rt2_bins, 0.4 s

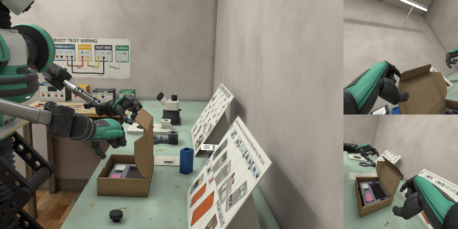R 413 -212 970, 12 51 -85, 70 56 43, 29, tips 15 17 124, 15 77 125, 7 44 74, -10 40 66, -22 39 59. L 440 117 993, 52 -74 -42, -45 18 -88, 29, tips 15 -16 124, 15 -78 125, 7 -44 74, -10 -40 66, -21 -39 60. Base. Camera 578 -1172 1285, 0 98 -22, 100 0 2

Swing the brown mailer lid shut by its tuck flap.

0 155 139 129 146 142 147 178 128 128 128 128 128 128 128 128 128 128 128 128 128 128 128 134 140 127 135 147 109 178 128 128 128 128 128 128 128 128 128 128 128 128 128 128 128 128 128 128
